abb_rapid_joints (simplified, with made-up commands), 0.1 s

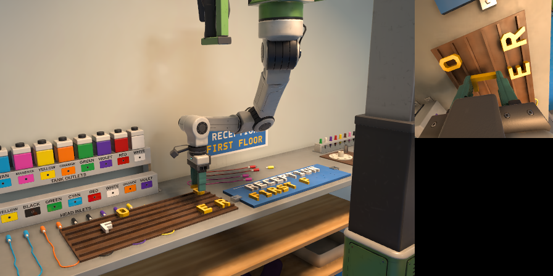R joints 36 47 -111 120 -137 97 8, 528 208 929, 1 0 -100, -99 14 0, 49. Torso joints 605. Base. Camera -555 872 1406, 81 -53 -23, -55 -83 -2
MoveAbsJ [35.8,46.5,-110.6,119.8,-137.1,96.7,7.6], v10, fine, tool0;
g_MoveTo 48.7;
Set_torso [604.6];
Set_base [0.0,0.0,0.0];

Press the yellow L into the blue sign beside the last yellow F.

MoveAbsJ [47.2,48.1,-113.6,123.6,-136.6,97.2,16.3], v500, fine, tool0;
g_MoveTo 38.9;
Set_torso [605.7];
